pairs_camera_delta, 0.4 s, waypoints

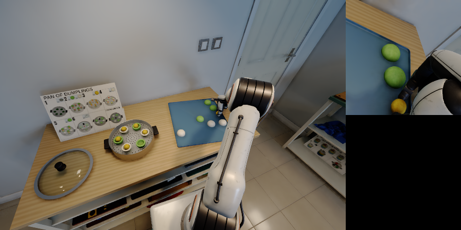R 348 -22 1050, 0 71 70, 14 -69 71, 12, tips 21 42 176, 22 88 178, 9 62 101, -14 57 90, -30 56 81. Base. Camera 749, 0 -72 -70

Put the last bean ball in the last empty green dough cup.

position x=-10 y=-26 z=-34 rotation rx=-0.1 ry=+0.1 rz=-0.3 grip=-12 thumb thumb_x=+1 thumb_y=+8 thumb_z=-2 index index_x=+1 index_y=-8 index_z=-2 middle middle_x=+0 middle_y=+0 middle_z=-7 ring ring_x=+0 ring_y=+1 ring_z=-7 little little_x=+0 little_y=+2 little_z=-5 | base forward=+0 left=+0 turn_left=+0.0
